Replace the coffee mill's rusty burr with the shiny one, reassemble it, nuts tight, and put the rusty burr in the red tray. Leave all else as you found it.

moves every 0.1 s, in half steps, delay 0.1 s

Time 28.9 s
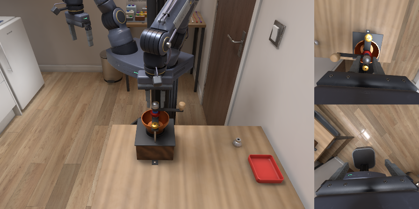C537 R414595494500600500421500561110e402515568 L498618403500600500400500508036e534523463

L499498503500554500500e514510492
L499498503500542500481e522514490
L501498502500522500500
L501498502
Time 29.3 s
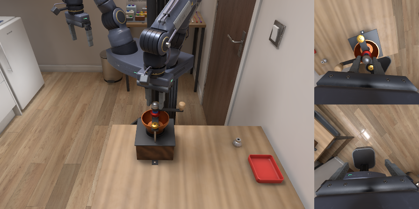C537 R414596494500600500421500561110e402515568 L498618403500600500410500543036e537524462

hold
hold
hold
hold
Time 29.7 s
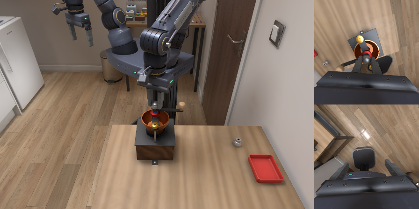C537 R414595494500600500421500561110e402515568 L498618403500600500411500546025e537525462

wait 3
L499498503500452500500
L499498503500402500500
L501498502500382500500
L501498502500380500500
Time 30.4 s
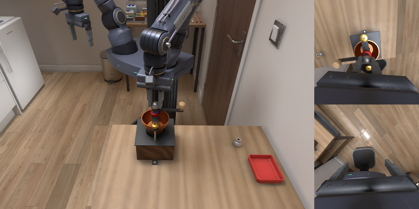C537 R414595494500600500421500561110e402515568 L498618403500600500401500514025e536524462

L501498502500380500500
L501498502500378500500
L501498502500376500500
L502498503500380500500
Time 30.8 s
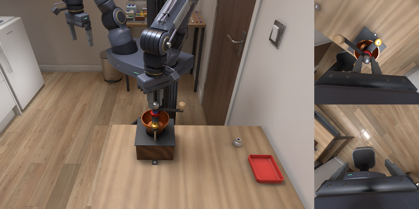C537 R414596494500600500421500561110e402515568 L498617403500600500425500434025e533523463

L502498503500378500500
L502498503500376500500
L502498503500378500500
L502498503500378500500
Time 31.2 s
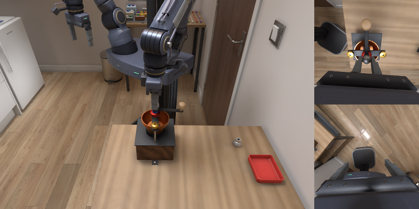C537 R413596494500600500421500561110e402515568 L498617403500600500502500400025e530521464

L502498503500378500500
L502498503502378499500
L502498503502376499500
L500498504500376500500
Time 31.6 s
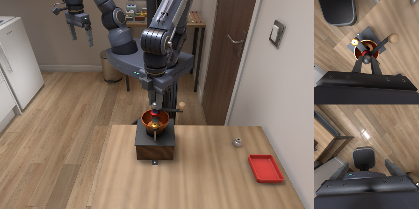C537 R413596494500600500421500561110e402515568 L498617403499600500569500428025e526520465

L500498504500378500500
L500498504500378500500
L500498504500380500500
L500498504500378500500
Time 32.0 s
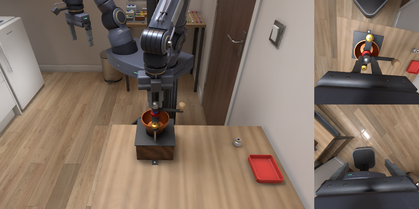C537 R414595494500600500421500561110e402515568 L498617403500600500600500508025e523519466

L500498504500378500500
L500498504500380500500
L500498504500378500500
L500498504500378500500e482498501
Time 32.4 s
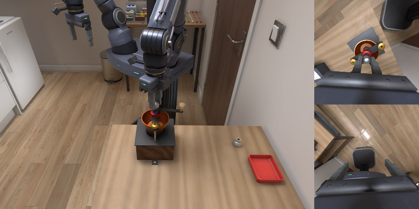C537 R414595494500600500421500561110e402515568 L498617403500600500559500580025e519518467

L500498504500378500500
L500498504500378500500
L499498503500378500500
L499498503500378500500
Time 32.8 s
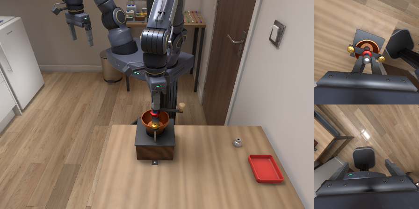C537 R414595494500600500421500561110e402515568 L498617403500600500477500597025e514518468

L499498503500378500500
L500500504500386500510e448504508
L499498503500428500500
hold
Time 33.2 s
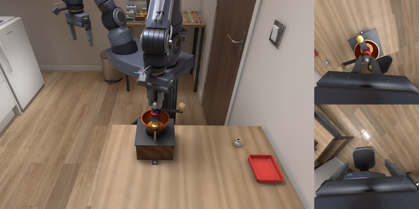C537 R414596494500600500421500561110e402515568 L498617403500600500407500537025e507518470

L501498502500496500500
hold
hold
L499500503500508500500e489500501
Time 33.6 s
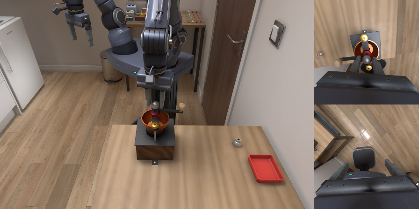C537 R414595494500600500421500561110e402515568 L498617403500600500403500524035e504518470

L499498503500548500500e491500500
L502498503500592500500
L502498503500616500500
L504500503500622500500
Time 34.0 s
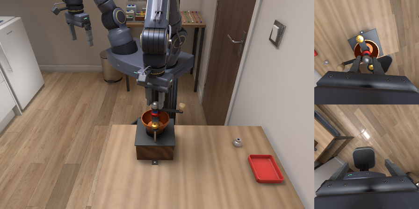C537 R413596494500600500421500561110e402515568 L497617403500600500416500554035e505518470

L501498502500620500500
L500498500500622500500
L498498501500622500500
L499498503501620502500
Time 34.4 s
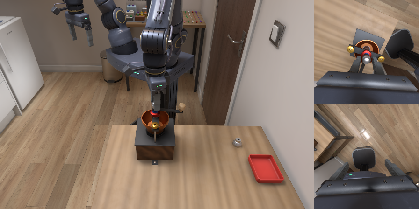C537 R414596494500600500421500561110e402515568 L498617403501600500487500599035e512518469

L502498503501620502500
L501498502500620500500
L501498502500620500500
L501498502500622500500
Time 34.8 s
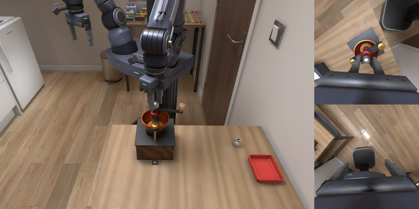C537 R414595494500600500421500561110e402515568 L498617403500600500567500574035e517518468

L502498503500622500500
L500500504500620500500
L499500503500620500500
L501498502500620500500
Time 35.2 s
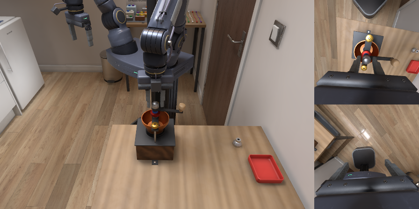C537 R414595494500600500421500561110e402515568 L498617403500600500600500507035e522519467

L501498502500622500500
L501498502500620500500
L499498503500622500500
L501498502500624500500
